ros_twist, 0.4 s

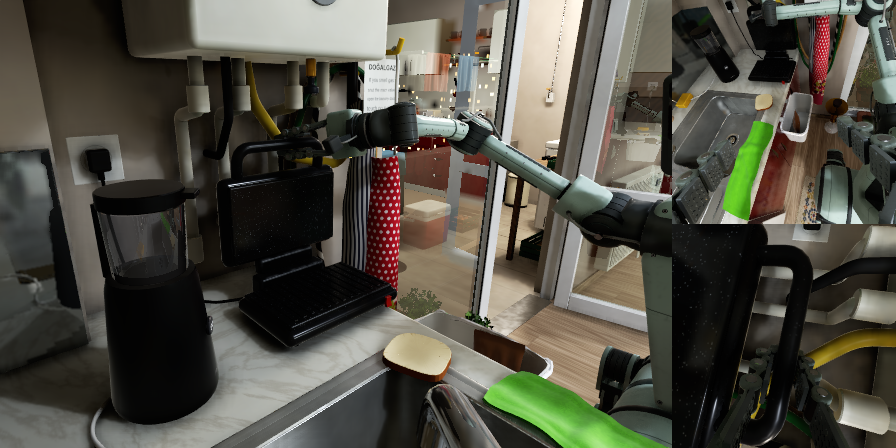R 591 -661 305, 37 -90 -20, 0 -22 98, 20. L 321 15 407, 31 -72 -62, -92 -38 -1, 116. Camera 1073 37 418, -63 -71 -31, -75 66 1

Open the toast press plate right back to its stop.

right_twist: {linear: {x: 0.000, y: -0.073, z: -0.011}, angular: {x: -0.07, y: 0.00, z: 0.00}}
right_gripper: {position: 0.016}
left_twist: {linear: {x: 0.000, y: 0.000, z: 0.000}, angular: {x: 0.00, y: 0.00, z: 0.00}}
left_gripper: {position: 0.116}
